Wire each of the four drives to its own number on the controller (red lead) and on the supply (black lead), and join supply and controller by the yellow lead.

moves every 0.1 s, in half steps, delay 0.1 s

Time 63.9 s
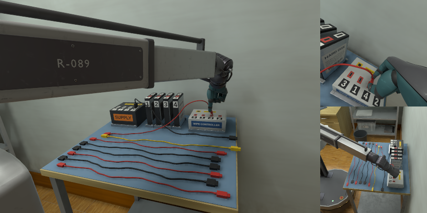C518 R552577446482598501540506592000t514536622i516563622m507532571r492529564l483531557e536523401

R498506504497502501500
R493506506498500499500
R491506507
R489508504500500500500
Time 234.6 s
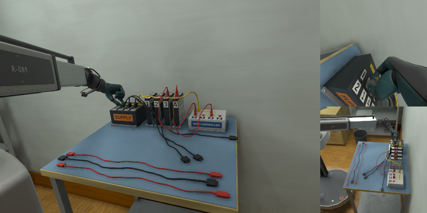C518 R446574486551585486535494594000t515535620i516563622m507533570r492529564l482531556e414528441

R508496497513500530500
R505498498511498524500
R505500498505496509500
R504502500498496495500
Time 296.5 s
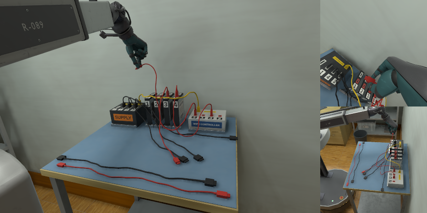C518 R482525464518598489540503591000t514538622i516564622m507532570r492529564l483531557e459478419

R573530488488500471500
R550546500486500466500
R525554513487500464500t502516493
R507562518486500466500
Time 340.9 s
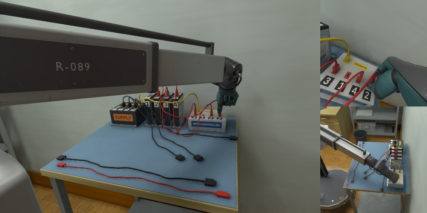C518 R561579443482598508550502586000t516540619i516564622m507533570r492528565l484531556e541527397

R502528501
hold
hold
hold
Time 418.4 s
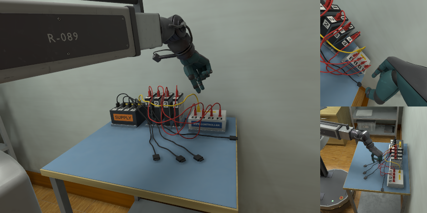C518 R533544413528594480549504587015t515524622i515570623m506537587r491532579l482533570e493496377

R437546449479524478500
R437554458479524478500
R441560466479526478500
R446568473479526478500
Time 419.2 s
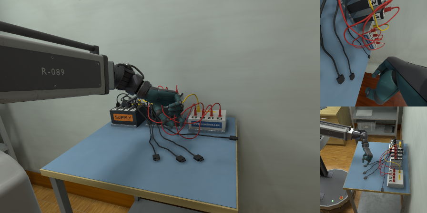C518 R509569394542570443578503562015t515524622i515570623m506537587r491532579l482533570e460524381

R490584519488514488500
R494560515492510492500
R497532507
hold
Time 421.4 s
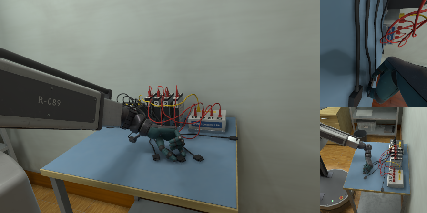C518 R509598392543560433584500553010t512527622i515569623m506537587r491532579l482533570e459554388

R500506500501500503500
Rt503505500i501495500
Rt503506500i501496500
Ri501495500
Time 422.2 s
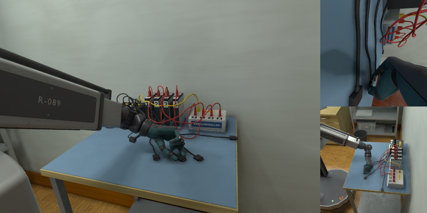C518 R509598392543561433584500554005t512532622i515568623m506537587r491532579l482533570e459553387

Rt505522492i504476494m501498496
R500502500t504521492m501498496r500499496l502499496
R500502500m500498496r500499496l501499496
Rm500498496r500499496
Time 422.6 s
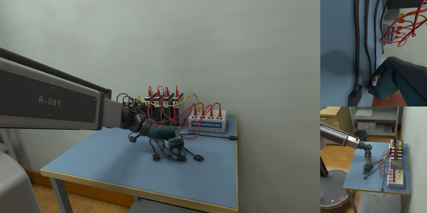C518 R509598392543561433584500554002t513534622i515567623m507534582r491531575l483531566e459553387

Rm500499496r500499496l501499496
Rm500499496r500499496l501500496
Rt502515494i502483496l501500498
Rt501505498i501494499m500500501r500500501l500500501
R502500501t500499500i500501500
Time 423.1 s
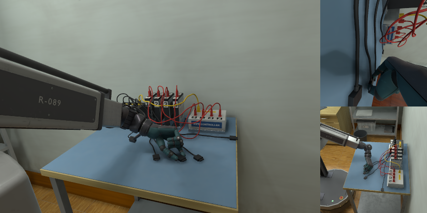C518 R509598392543561433584500554001t513534622i515567623m507533577r492529570l484531560e459553387

Rm500500502r500501502l500500502
R503500499i500501500m500500501l500500502
R503500497t500499500i500501500
R504500495t500497500i500503500
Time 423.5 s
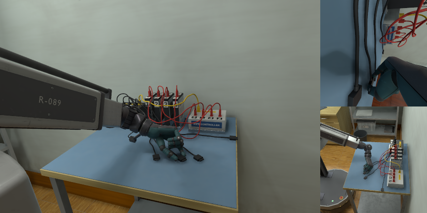C518 R509598392542561433584500554004t513532622i515569623m507533579r492530572l483530562e459553387

Rt500496500i500504500
R502502501t500497500i500503500
Rt500499500i500501500
hold
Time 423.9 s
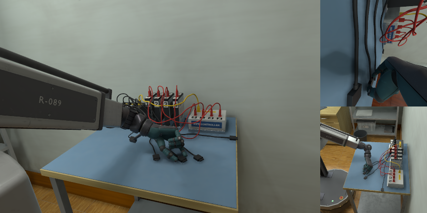C518 R510598391542561433584500553009t513528622i515572623m507533579r492530573l483530563e459553387

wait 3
R502502501
hold
hold
Rt502504500i500498500m499503508r500501505l499502508
R502502501502500501500t502505500i500496500
R502502501500500500500t502505500
R502502501498500499500t502505500i500495500
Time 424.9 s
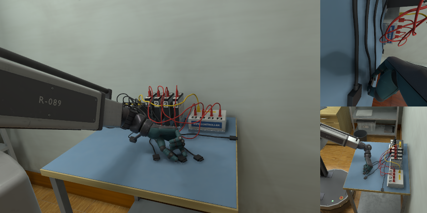C518 R510598391542561433584500553006t513531622i515569623m506536587r492531578l482532570e459553387

Rt502505500i500495500
Rt502502499i500498500
R502504501502500501500t503509497i501491499m500500498r500500498l500500499
Rt504517493i503483496m501498496r500499496l501499497
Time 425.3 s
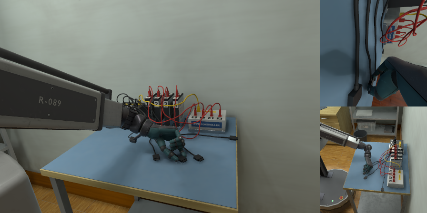C518 R510598391543561433584500554005t513532622i515568623m506536587r492531578l482532570e459553387

Rt505522491i504478494m501498496l502499496
Rm500498496r500499496l502499496
Rt503515494i502483496m500499497l501500498
R502502501t501505498i501494499m500500501r500500501l500500501
R502502501499500502500t500499500i500501500m500501502l499500502
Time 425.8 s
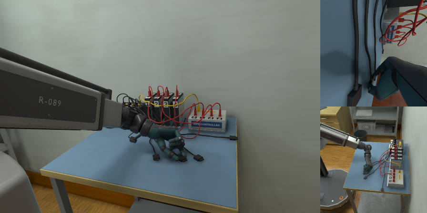C518 R510598391543561433584499553001t513534621i515567623m506534582r492530574l483531565e459553387

Rt500499500
Rt500499500i500501500l500501502
Ri500501500
Rt500498500i500504500
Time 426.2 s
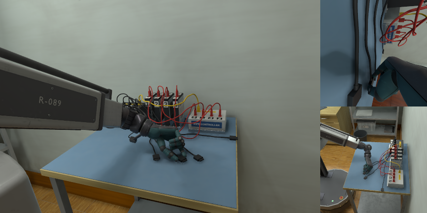C518 R510598391542561433584500554005t513531622i515568623m507535584r492530576l482531567e459553387

Rt500496500i500506500
Ri500506500
Rt500498500i500505500
hold
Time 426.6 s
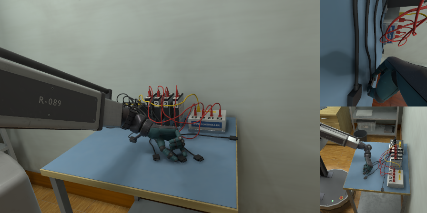C518 R510598391542561433584500553010t513528622i515572623m507535584r492530576l483532568e459553387

R502500501
Rt502497500i500503500m500501503r500501502l500501503
Ri500498500
R503500499
R503500497
R504500495i500498500
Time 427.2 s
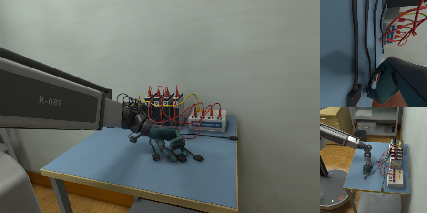C518 R510598391542561433584500553014t514525621i515573623m507536587r492532579l482532570e460553386

R504502495t502503499r500500499
R503504499t502511497i501491499m500499497r500499496l500499498
Rt503518495i502483497m500498496l501499496
Rt503518494i502482496m500498496r500499496
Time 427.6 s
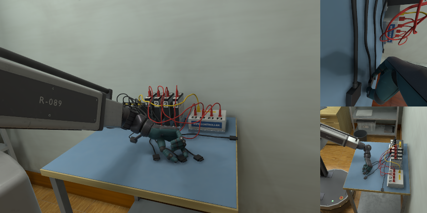C518 R510598390542561433585500553010t514527621i515571622m507536586r492531578l482532570e460553386

Rt502512497i502488498m500498496r500499496l502500496
Rt501505499i501495499m500498496r500499496l501500496
Rt501503500i501497500m500498496r500499496
Rt501501500i500499500m500499496r500499496l501499496
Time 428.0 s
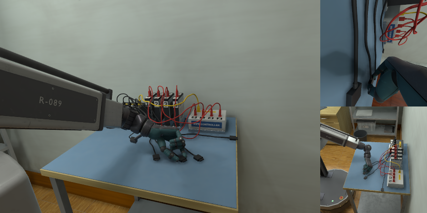C518 R510598390542561433585500553002t514533620i515567622m507533580r492530573l483531564e460553386

Ri501498500r500499496l500500497
Rt502508498i501491499m500500497r500499496
R502502501502500501500t503515495i503483496m500500497r500500496
R502504501500500500500m500500497r500500496l501500499
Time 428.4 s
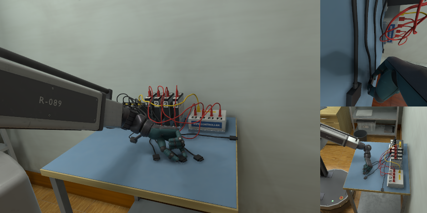C518 R510598390542561433584500553003t514532620i515568623m507532577r492529569l483531560e460553386

Rt503518494i503481495m500500497r500500496l501500498
Rm500500497
Rm500500497r499500497
Rm500500497r499500497
hold
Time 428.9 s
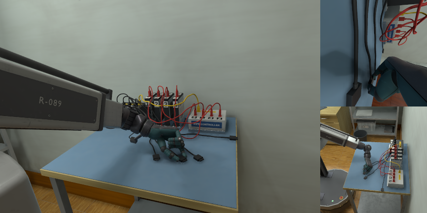C518 R510598390543561433585500553001t514533621i515567622m507532571r492529565l483531557e460553386

hold
R502500501
R502494501
R502472501t503514495i502484496m500500499
R495448502502498501500t502508497i501491498l500499500
R470438504507492503500t502506498i501493499
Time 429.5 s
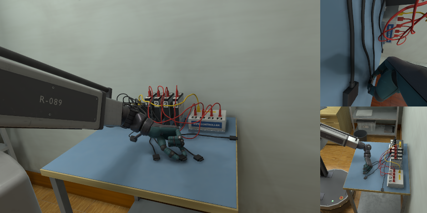C518 R510595390543561433584500554001t515533621i516567623m507532570r492529564l483531557e460551386

R442438508513486506500t501507498i501492499
R422446514518482508500l501500501
R414456522520480509500t500510497i501489498
R431466534516484509500t501512496i502487497
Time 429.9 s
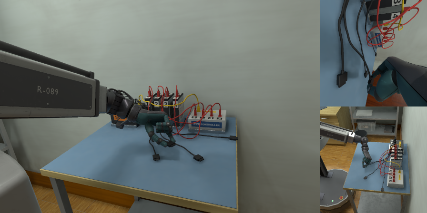C518 R499582392546569444579497561002t515533621i516568623m507532570r492528564l483530556e450537379

R453472543512488507500t501514495i502484496
R464474548512488507500t502516494i502483496
R464472548512488507500t502514495i502485497
R470470544509490508500t502516494i503484496
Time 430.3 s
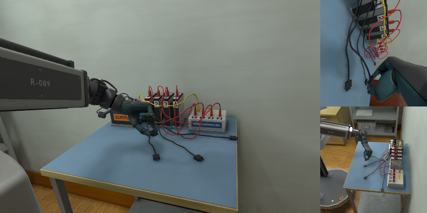C518 R486575401548577457572494569001t515533621i515567623m507532570r492528564l483530556e441529378

R474468541509490508500t501510497i502490498
R476466540511490509500t501508498i501492499l501501500
R476462540511490509500t501507498i500493499
R474446545514488513500
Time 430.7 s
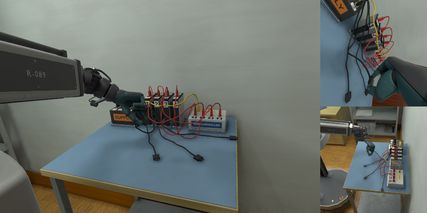C518 R479567412545583468566493575002t515533621i516568623m507532570r492529564l483531556e437519381

R475430553515486515500
R476424551516484518500i501491498
R478426547518484519500t501510497i501488498l501500501
R485430539516486518500t501512496i502486497
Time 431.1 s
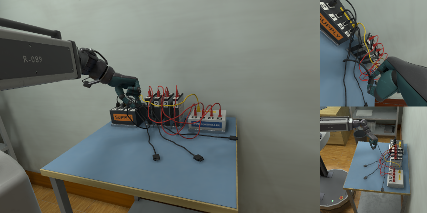C518 R472552424537591483558491581002t515533621i516567623m507532570r492529564l483531556e438504383

R491438535516486520500t501514495i502485497
R502450546514486519500t502516494i503482496
R512462564512488518500t502518493i502481495
R521474583512492518500t502515494i502484496
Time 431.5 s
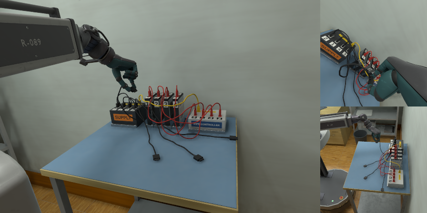C518 R470540432527596495552490585001t514533621i516567623m507532570r492529564l483531556e442495384

R530482593510492517500t502517493i502482495
R534486599508492517500t503518493i503481495
R534488599508492517500
R536488598508492517500
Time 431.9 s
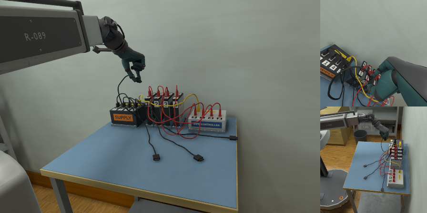C518 R476535455512599503547491588001t514533621i516567623m507532570r492529564l483531556e456489405

R534490597507492518500
R534504593508492521500
R533520581509492525500
R528536557510492528500
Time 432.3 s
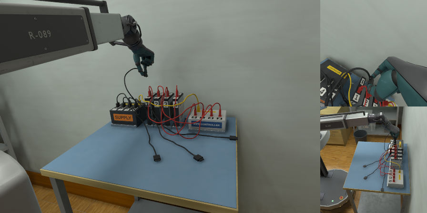C518 R482535476497600509542493590001t514533621i516567623m507532570r492529564l483531556e470489423

R521550533507492529500
R517562516506492527500
R516566509507494525500
R511556500503496519500
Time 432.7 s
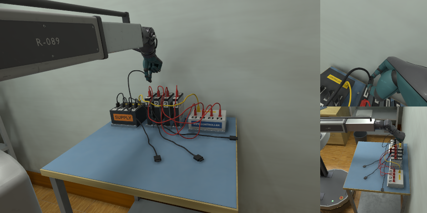C518 R485544483478597512538497592001t514533621i516567623m507532570r492529564l483531556e480498426

R511542494502498510500
R507522494501498503500t503515494i502485496
R503508497t502509497i501491498r500500499
Rt502507498i500494499
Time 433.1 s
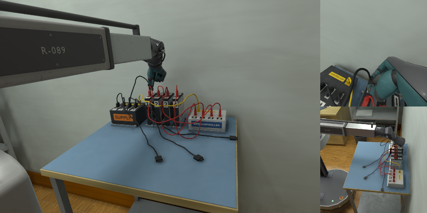C518 R487553482469594513536498593001t515533621i516567623m507532570r492529564l483531556e486507425

Ri500493499
hold
Ri501491499
hold
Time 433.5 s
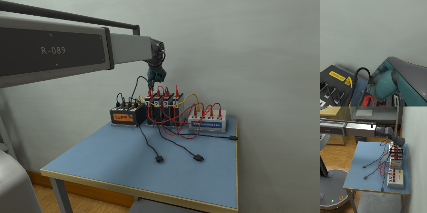C518 R487553482470594513536499593002t515533621i515568623m507532570r492529564l483531556e486507425

Rt501508497i501490498
Rt501510497i501490498
hold
hold
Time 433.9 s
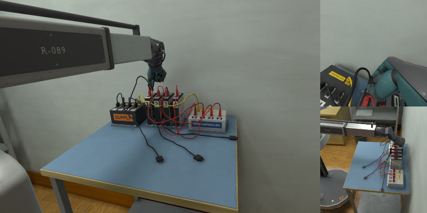C518 R487553482470594513536499593002t515533621i515567623m507532570r492529564l483531556e486507425

hold
hold
R503502497497500501500
R506506496495500502500
R507508494494498504500
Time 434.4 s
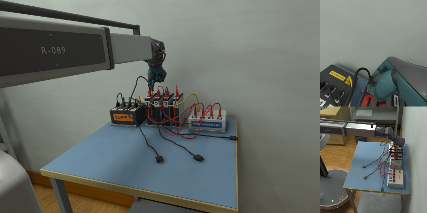C518 R487554482469594512536500593001t515533621i515567623m507532570r492529564l483531556e486506426

R507508494494498504500
R503506499
R499506502
R494506504
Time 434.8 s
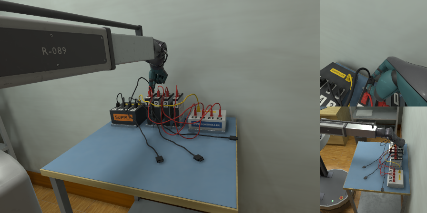C518 R488555481467594509535504594001t515533621i515567623m507532570r492529564l483531556e488507426

R491506507
R492508508
R496508505
R503504497503500499500
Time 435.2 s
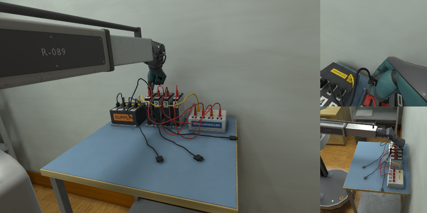C518 R486557482467594509535504594001t515533621i515567623m507532570r492529564l483531556e486508428

R511502494506500496500i501489498
R514502493505500489500t502512496i502487497
R512502492501500483500t501514495i502484497
R506504496497500481500t501516494i502482496
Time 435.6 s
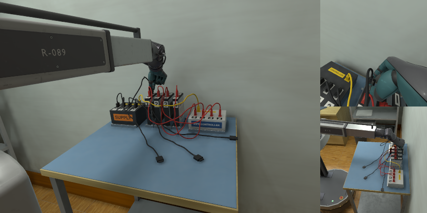C518 R488557481473596512535499594001t516533621i515567623m507532570r492529564l483531556e486509426

R500502500494500482500t501514495i502485497
Rt501512496i502487497
Rt501514496i502485497
Rt502516494i503483496
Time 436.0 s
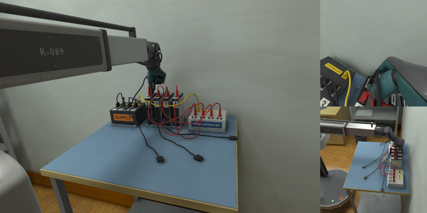C518 R488557481482598509535498594001t515533621i515567623m507532570r492529564l483531556e482508426

Rt502518493i503480495
Rt502520492i503478494
hold
hold
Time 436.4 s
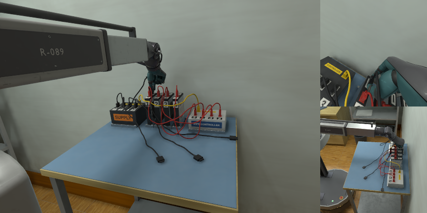C518 R488557481482598509535498594001t515533621i515567623m507532570r492529564l483531556e482508426

hold
hold
hold
hold
